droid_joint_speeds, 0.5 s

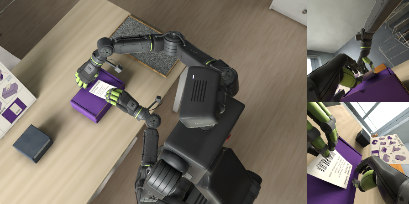R joints 70 21 -69 72 85 -61 -42, 576 -18 870, 17 -1 -99, 15 99 2, 23, tips 15 30 123, 21 66 124, 4 69 125, -13 70 121, -28 72 109. L joints 7 5 -59 109 94 62 -101, 448 -21 900, 91 3 -41, -41 -6 -91, 13, tips 14 -31 124, 21 -58 126, 4 -60 126, -12 -60 122, -27 -61 110. Torso joints 372. Base. Camera -39 487 2306, 20 -37 -91, -84 -55 4

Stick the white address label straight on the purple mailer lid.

[0.02, 0.01, 0.01, 0.02, 0.00, -0.03, 0.03, 0.70, 0.000, 0.000, 0.000, 0.000, 0.000, 0.000, 0.000, 0.000, 0.000, 0.000, 0.000, 0.000, 0.000, 0.000, 0.000, 0.03, 0.00, -0.01, 0.01, 0.04, 0.02, -0.03, 0.95, 0.000, 0.000, 0.000, 0.000, 0.011, -0.002, 0.000, 0.017, -0.001, 0.000, 0.012, 0.000, 0.000, 0.012, 0.000, 0.001, 0.000, 0.000, 0.000]
